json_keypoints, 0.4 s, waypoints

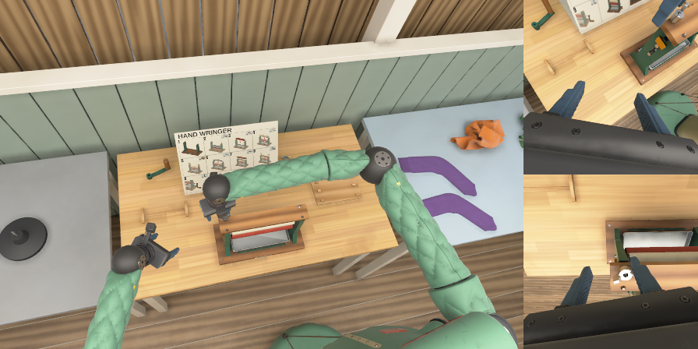R 668 348 265, 0 -1 -100, 15 -99 1, 60. L 603 542 274, 38 -42 -83, -74 -67 0, 78. Base. Camera 222 437 1462, 42 -21 -89, -27 -96 10
{"right": {"points": [668.2, 349.1, 385.4, 661.7, 387.8, 265.2, 673.8, 309.0, 265.6]}, "left": {"points": [556.8, 592.2, 373.1, 566.1, 509.3, 273.9, 639.0, 575.2, 274.3]}, "base": [0.0, 0.0, 0.000]}

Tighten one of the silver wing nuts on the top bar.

{"right": {"points": [628.7, 339.2, 385.4, 616.5, 376.7, 265.2, 640.7, 300.7, 265.5]}, "left": {"points": [557.2, 591.9, 374.4, 565.7, 509.0, 275.0, 638.6, 574.9, 275.0]}}
